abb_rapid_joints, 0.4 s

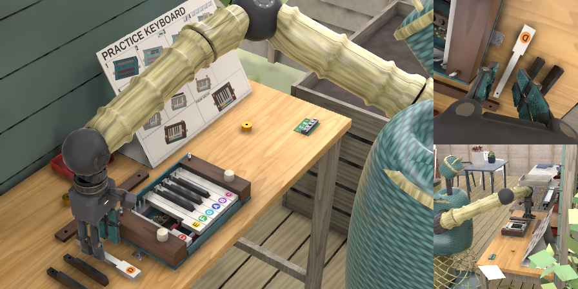R joints 114 -9 76 85 -64 -77 80, 589 359 44, 0 -2 -100, -13 99 -2, 40. Torso joints 429. Camera -189 1017 1049, 47 -64 -61, -80 -60 0
MoveAbsJ [114.2,-9.0,76.1,84.9,-63.8,-76.8,80.1], vmax, fine, tool0;
g_MoveTo 39.9;
Set_torso [428.9];

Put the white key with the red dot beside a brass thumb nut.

MoveAbsJ [112.3,-7.6,82.2,85.9,-66.7,-85.8,37.4], vmax, fine, tool0;
g_MoveTo 55.3;
Set_torso [429.9];
